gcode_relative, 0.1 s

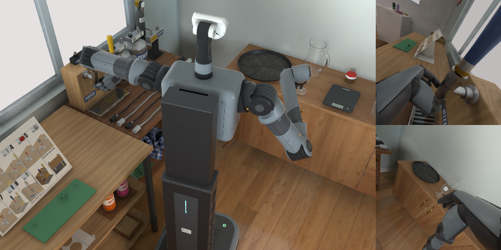R 511 -324 212, 0 0 -100, 100 0 0, 96, tips 17 -13 122, 29 106 123, 6 107 125, -18 107 121. L 301 649 187, 6 86 -51, 99 2 15, 11, tips 16 -27 123, 25 -63 125, 6 -45 63, -14 -43 56. Base. Camera -1064 -321 1395, 69 24 -68, 32 -95 -1

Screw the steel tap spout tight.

T2 G91 G1 X-0.4 Y0.1 Z0.1 A0.3 B0.2 C-0.5 S12.8
T2 M100 (thumb) 0.1 1.8 0.1
T2 M100 (index) 0.2 -1.9 0.3
